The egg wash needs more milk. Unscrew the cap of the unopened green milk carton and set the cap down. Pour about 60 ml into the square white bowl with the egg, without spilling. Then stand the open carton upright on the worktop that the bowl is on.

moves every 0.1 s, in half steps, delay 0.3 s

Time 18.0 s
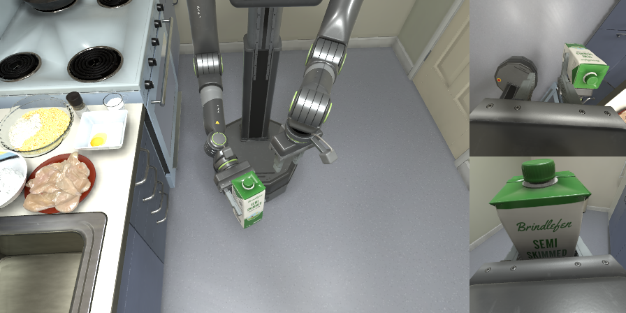C557 R513695333550523417415497448067e477667451 L529663349494600500412495453045e560632415

R539506530506482502500 L490496504
R526502522504488502500
R514498513
R506496507500498500500 L503496503500500500500
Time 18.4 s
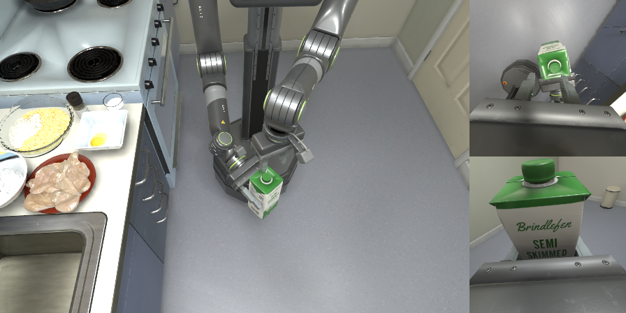C557 R525699341565530431427500431067e480667451 L522662348500600500409500458045e553625413

hold
R499494502
L503500503
L505506504
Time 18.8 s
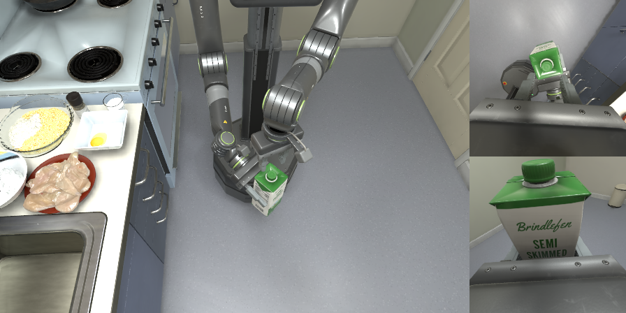C557 R528700343568531434430500428067e481667452 L522661348500600500409500458045e553625414

L506512502
L506520501
L506528501
L506532502
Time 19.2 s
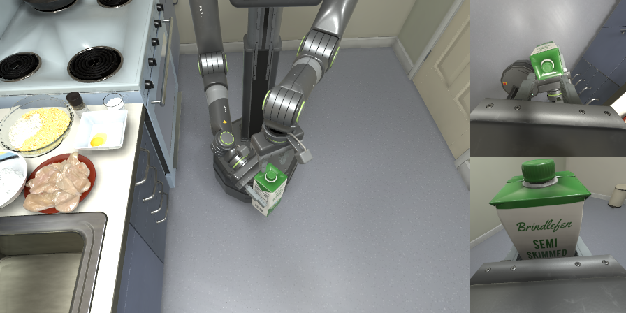C557 R527700343568531434430500428067e480667452 L522663348500600500409500458045e553625414

L506530502
L504526502
L503522503
L502516505
